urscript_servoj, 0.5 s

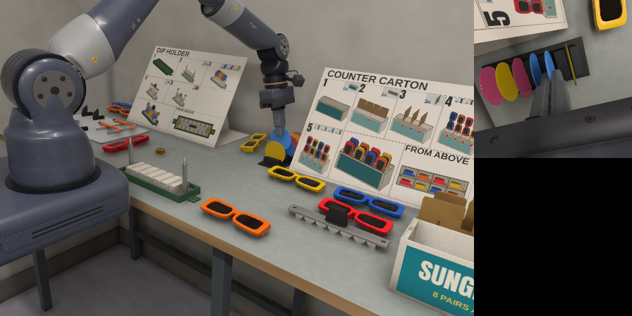R joints 11 55 62 -14 61 84, 620 -153 891, 0 -21 -98, -100 -3 0, 1. Torso joints 498. Base. Camera -250 -661 1180, 75 56 -35, 62 -79 5
servoj([0.1882, 0.9586, 1.0762, -0.2358, 1.0723, 1.4607])
rq_move(253)
set_torso([0.498])
set_base([0.000, 0.000, 0.0000])

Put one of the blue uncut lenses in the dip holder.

servoj([0.1713, 0.6761, 1.2907, -0.1810, 1.0984, 1.2064])
rq_move(255)
